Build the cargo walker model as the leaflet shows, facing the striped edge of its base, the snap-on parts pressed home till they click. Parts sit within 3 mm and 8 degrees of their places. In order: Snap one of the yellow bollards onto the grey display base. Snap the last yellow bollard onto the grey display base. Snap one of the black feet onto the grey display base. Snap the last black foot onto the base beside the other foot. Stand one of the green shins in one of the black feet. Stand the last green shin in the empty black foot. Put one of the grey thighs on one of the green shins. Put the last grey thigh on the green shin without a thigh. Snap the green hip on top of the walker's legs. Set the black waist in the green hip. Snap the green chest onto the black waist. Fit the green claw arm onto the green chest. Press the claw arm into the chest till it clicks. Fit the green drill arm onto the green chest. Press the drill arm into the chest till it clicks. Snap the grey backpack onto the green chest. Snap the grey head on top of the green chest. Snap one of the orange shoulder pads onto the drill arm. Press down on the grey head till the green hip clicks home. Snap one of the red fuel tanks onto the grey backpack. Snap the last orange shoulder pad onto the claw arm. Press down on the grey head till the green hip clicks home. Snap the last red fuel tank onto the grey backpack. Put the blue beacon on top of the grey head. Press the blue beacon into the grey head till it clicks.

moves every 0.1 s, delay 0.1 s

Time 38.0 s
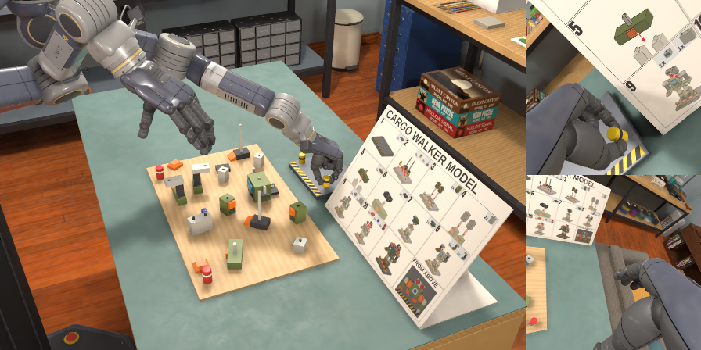C535 R461626452500600500597500476096t515488623i521606624m504606625r487607622l472604602e397622501 L537716544500600500403500477004t515466624i515439625m507455563r490457556l478459551e442642569

L497503499
L498502499
L499502500
L499502500
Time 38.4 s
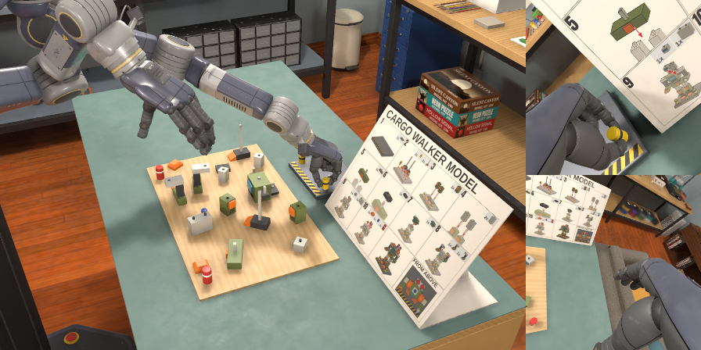C535 R461626452500600500597500476096t515488623i521606624m504606625r487607622l472604602e397622501 L537718544502600501403502477004t515466624i515439625m507455563r490457556l478459551e441643569

L498502499
L498501499
hold
hold
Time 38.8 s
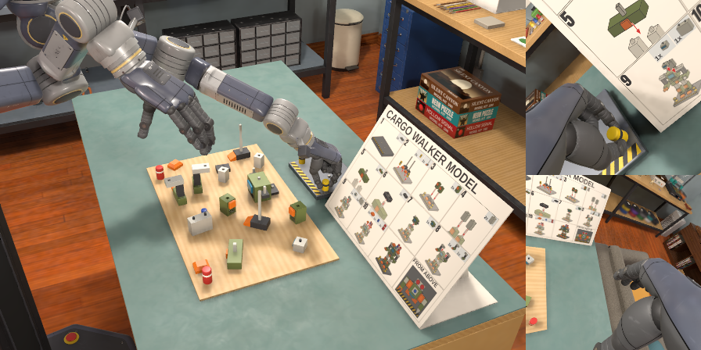C535 R461626452500600500597500476096t515488623i521606624m504606625r487607622l472604602e397622501 L537719544502600501403502477004t515466624i515439625m507455563r490457556l478459551e441643569

L498500499t501481494i503518494
L499503500t503470487i506529487m500500501r500501501
L499506500t504463482i507536481
L498508500t505462481
L498510500r500499499
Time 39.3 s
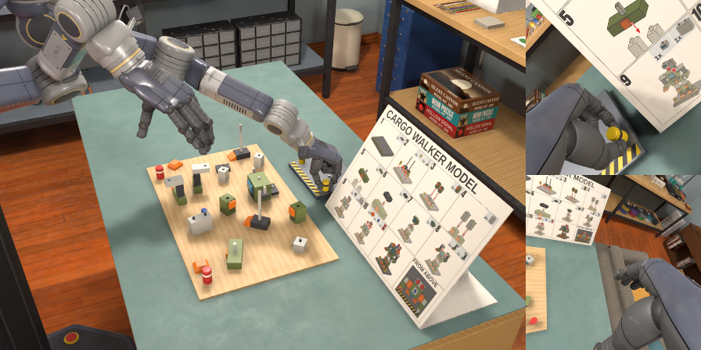C535 R460626452500600500597500476096t515488623i521606624m504606625r487607622l472604602e397622501 L537720544502600501403502477003t515466624i516440625m507455563r490458557l478459551e442644567

L499511500t505463481i507535480m500500499
L499512500
hold
L498512500
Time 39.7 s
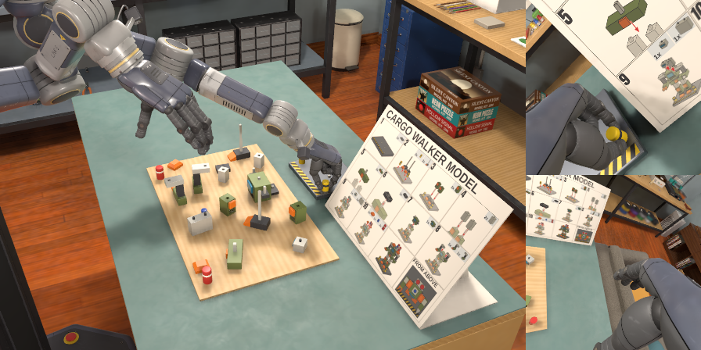C535 R460626452500600500597500476096t515488623i521606624m504606625r487607622l472604602e397622501 L537720544503600501403503477003t515466624i516441625m507455563r490457556l478459551e442644566

hold
hold
L497507501500500500500t502480493i503519493
L495503501t500501500i500501500
L496502501t500502500i500499500
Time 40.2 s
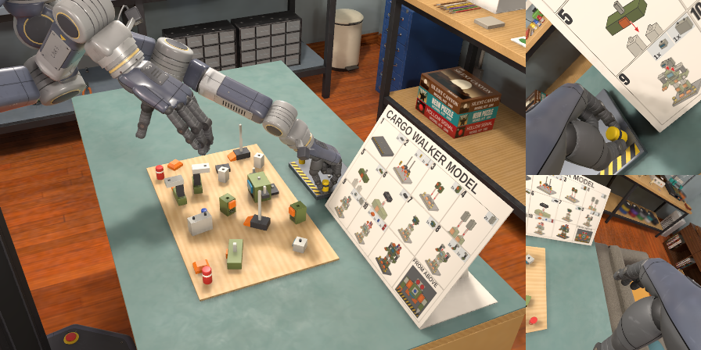C535 R461626452500600500597500476096t515488623i521606624m504606625r487607622l472604602e397622501 L537720544503600501403503477003t514466624i516440625m507455563r490457556l478459551e441644568

L496502501t500503500i500498499
L496497500t500503500i500497500
L496489500t500508500i500494500m500500502r500501502l500501501
L495480502t500507500i500494500m500503504r500500504l501503503
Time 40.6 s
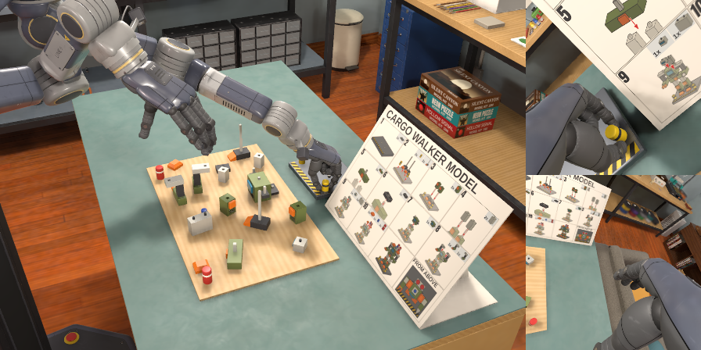C535 R461626452500600500597500476096t515488623i521606624m504606625r487607622l472604602e397622501 L536720545503600501403503477009t514469624i515435625m507455563r490457556l478459551e440644570

L491475505t501504500i500495500m500500507r500501505l501502505
L481479513498499500500i500499500m500500506r500503505l500501503
L471485521497497500500m499500506r500503504l500500502e477500535
L462487528497497500500m499500505r500502503l500500502e468501540
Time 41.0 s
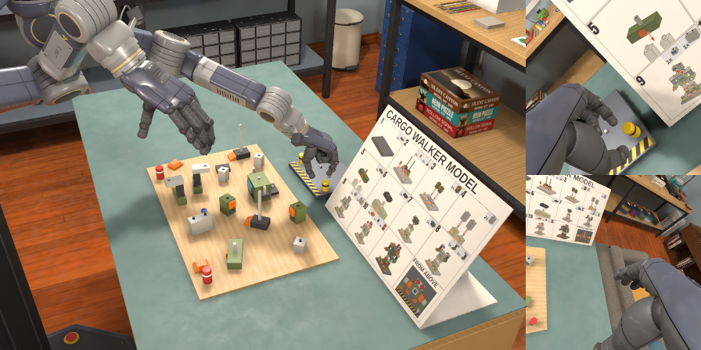C535 R461626452500600500597500476096t515488623i521606624m504606625r487607622l472604602e397622501 L531711549503600499403503475017t515475624i515430625m507456570r490459562l478461555e433643583

L456486533496497500500m500500502r500500502e459504541
L454486534496496500500m500500502r500500502e454505537
L454486534496496500500l501500502e452503532
L454487534496497500500r500500502e450501527
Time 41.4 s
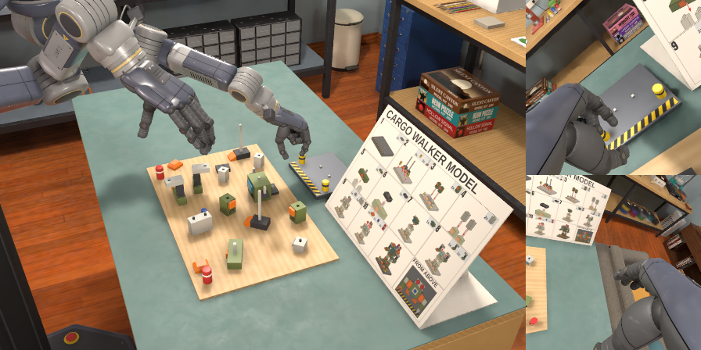C535 R461626452500600500597500476096t515488623i521606624m504606625r487607622l472604602e397622501 L512705564505600494405503470016t515475624i515431625m506457573r490460565l478461557e413645600

L454487533495497500500e448499523
L454487533495497500500l500500501e447496519
L455487534496497500500e448494515
L460488530497497500500e454493510
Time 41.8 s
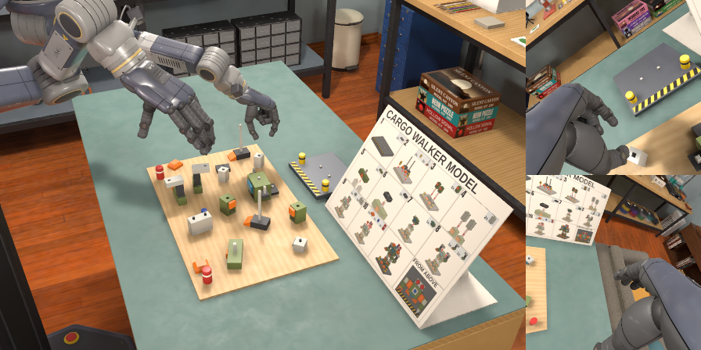C535 R461626452500600500597500476096t515488623i521606624m504606625r487607622l472604602e397622501 L492699579506599488406502465016t515475624i515431625m506457574r490460566l479461559e388644609

L467490523497497500500e462492506
L480494514e477494503
L490497507
hold
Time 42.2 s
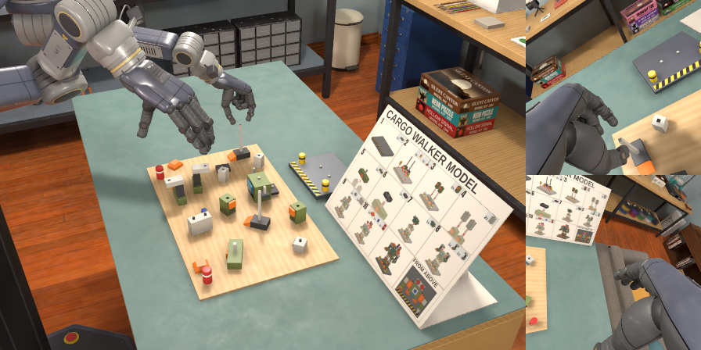C535 R461626452500600500597500476096t515488623i521606624m504606625r487607622l472604602e397622501 L480695588507598484408501462016t515475624i515431625m506457574r490460566l479461559e377642610

hold
hold
L498499500
L498500500t500497500i500503500
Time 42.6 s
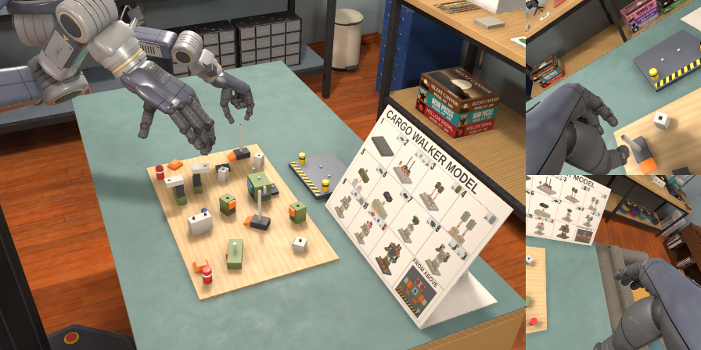C535 R461626452500600500597500476096t515488623i521606624m504606625r487607622l472604602e397622501 L480695588507599484408500462016t515475624i515431625m506457574r490460566l479461559e376641610

L499503499t500496500i500504500
L499508499
L500516498t500501500i500501500
L501524498t500496499i500505499m500500499r500499498l500500499
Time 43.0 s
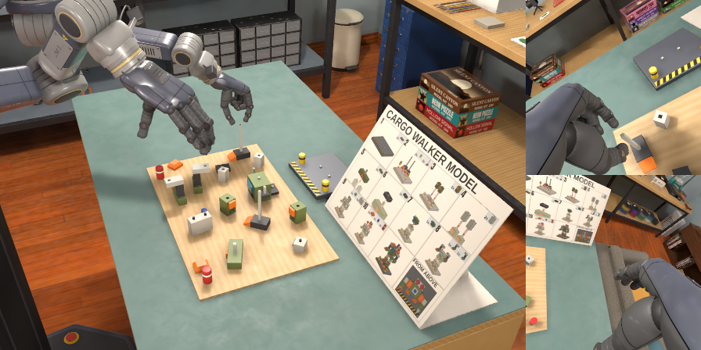C535 R461626452500600500597500476096t515488623i521606624m504606625r487607622l472604602e397622501 L480698588507599485408500462011t515471624i516434625m506457574r490460566l479461559e376644609

L500528498t500499500i500502500m500500501r500499500l500499500
L499529499m500499500
L499529499t500495499i500505499m500500498r500500498l500500499e502511493
L499527499t500501500i500501500m500499500r500501500l500500501
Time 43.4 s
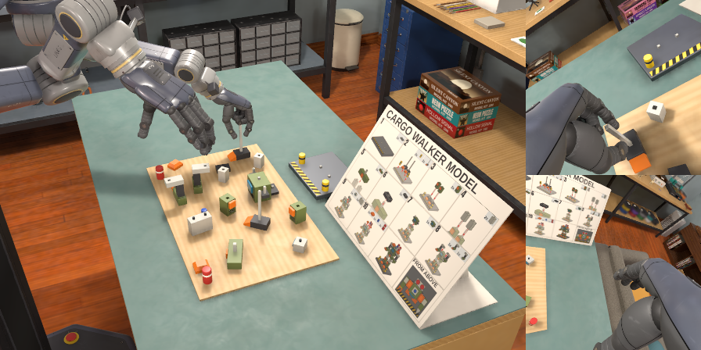C535 R461626452500600500597500476096t515488623i521606624m504606625r487607622l472604602e397622501 L481711588507599484408500462009t515470624i516436625m506457574r490459566l479460559e377650606

L499518499t500496499i500504499m500500499r500500499l500500499
L498509499t500502501i500499501m500500502r500500501l500500501
L498503500t500497500i500504499m500500499r500500499l501500499
Lt499502501i499497501m500500501r500500501l501500501
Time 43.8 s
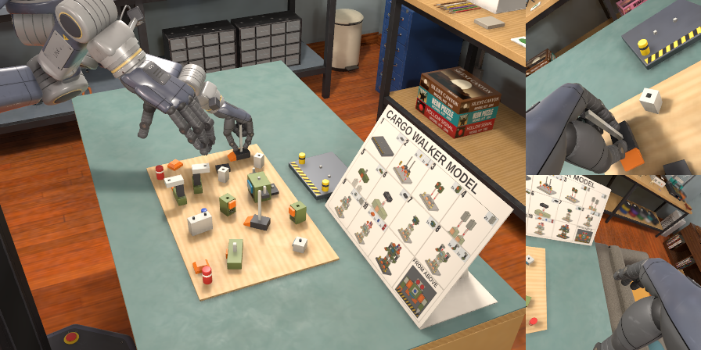C535 R461626452500600500597500476096t515488623i521606624m504606625r487607622l472604602e397622501 L481719588507599484408500462005t515468624i516439625m506457573r490460565l478461559e377652604

hold
Lt500502501l500500501
Lt500497500i500504500
Lt500495500i501506500
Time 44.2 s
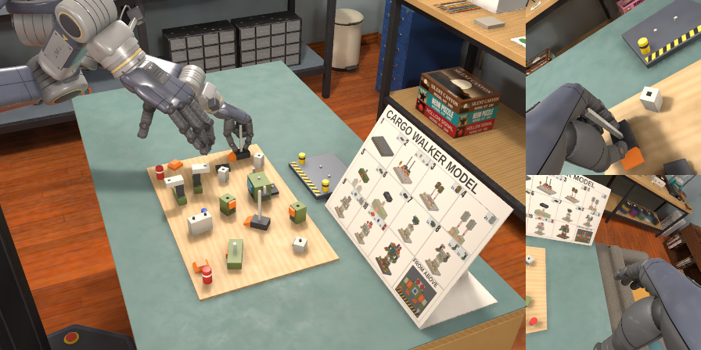C535 R461626452500600500597500476096t515488623i521606624m504606625r487607622l472604602e397622501 L481719588507599484408500462008t515469624i515437626m506456574r490460566l479461560e377652604

L499499499t500494500i501506500
Li501506500
Lt500496500i501506500
Lt500495500i501506500
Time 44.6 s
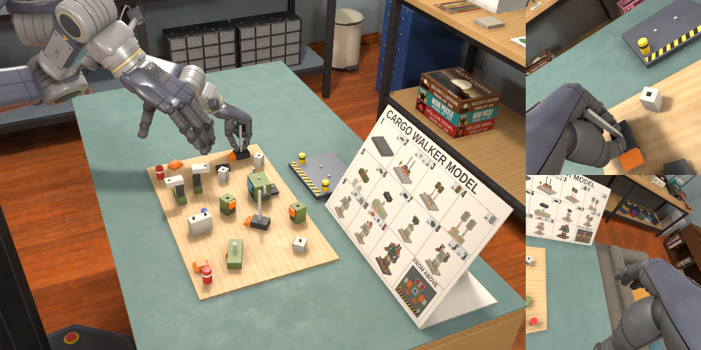C535 R461626452500600500597500476096t515488623i521606624m504606625r487607622l472604602e397622501 L481719588507599484408500462000t515464625i516444626m506456574r490460566l479461560e377652604

Lt500497499i500504498
Lt501493498i501508497m500500498r500500498l500500498
Lt501488495i501510495m500500497r500500497
Lt502486495i502508496m500500497l501500497
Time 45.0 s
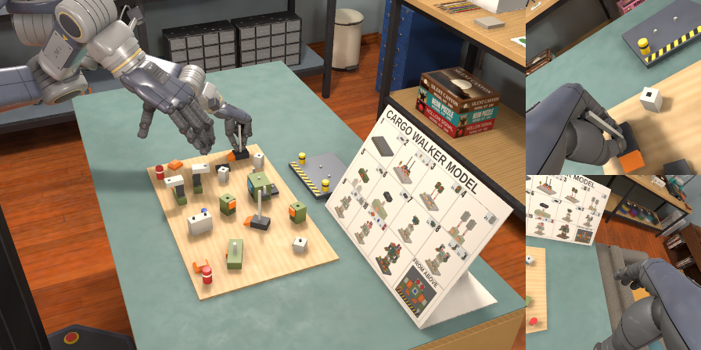C535 R461626452500600500597500476096t515488623i521606624m504606625r487607622l472604602e397622501 L481719588507599484408500462000t515465625i517448626m506456573r490460565l479461559e377652604

L499499499m500500497r500500497
L499495499t502490496i502510496m500500497r500500497l501499497
L499489499
L501479499t502491497m500500497r500500497l500500498
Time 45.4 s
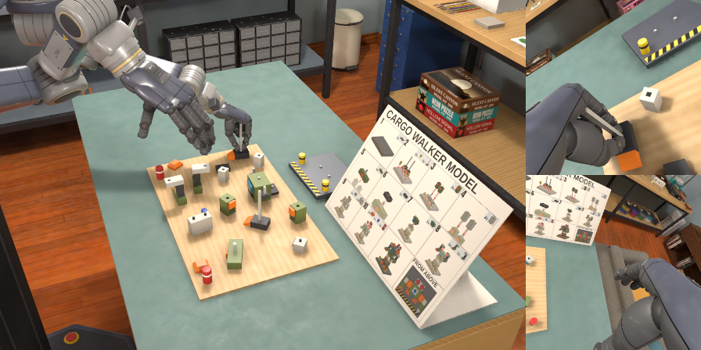C535 R461626452500600500597500476096t515488623i521606624m504606625r487607622l472604602e397622501 L481717588507599484408500462000t515462624i517446626m506456569r491460561l479460555e377652604

L504470497m500500497l500500498
L513469492m500500497r500500497l500500498e517487509
L524474487e530489506
L536484482m500500497r499499498l500499498e542495499
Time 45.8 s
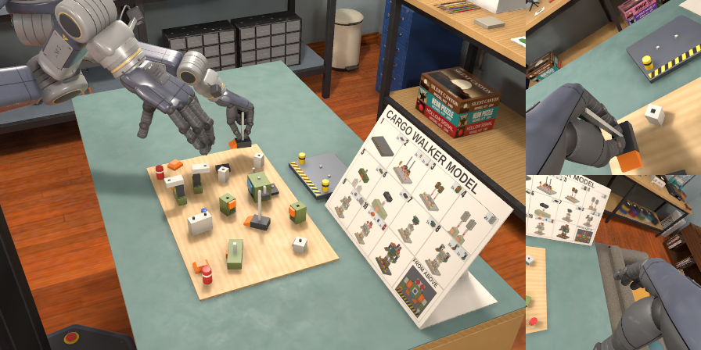C535 R461626452500600500597500476096t515488623i521606624m504606625r487607622l472604602e397622501 L485706586507599484408501462000t515462624i517446625m506456566r491460558l479460553e384647607

L544494478500499500500e550498493
L547500476e553498488
L548501476m500499499r500499499l500499499e552497483
L547500476e551495479
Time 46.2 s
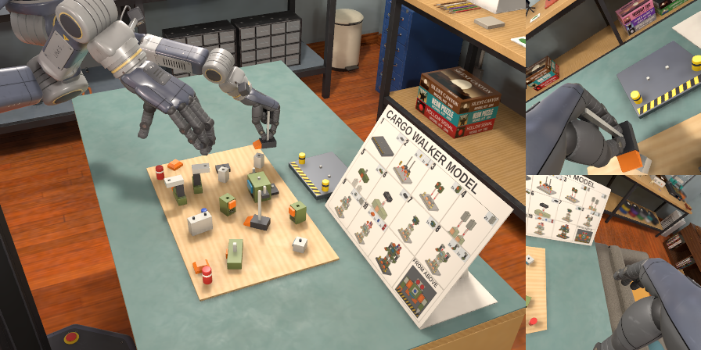C535 R461626452500600500597500476096t515488623i521606624m504606625r487607622l472604602e397622501 L505704576506599484408500461000t515462624i517446625m506456563r490459557l478459552e407646602

L547500476e549494475
L547500476r500498499e548492471
L546501477e546491466
L541503479e540492464
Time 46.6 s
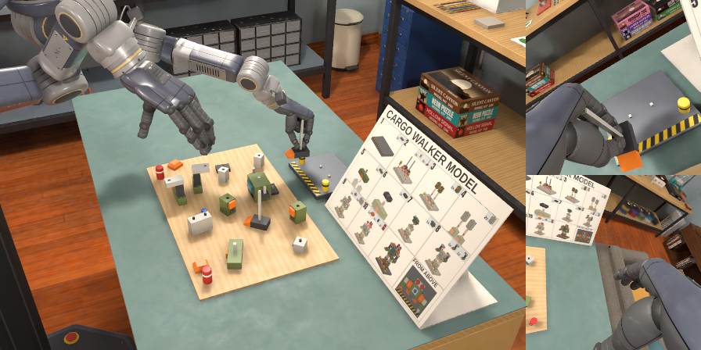C535 R461626452500600500597500476096t515488623i521606624m504606625r487607622l472604602e397622501 L527704565506599484408499461000t515462624i517446625m506455563r490457556l478458551e428642590

L534506483
L521513490
L510518496
L503515500
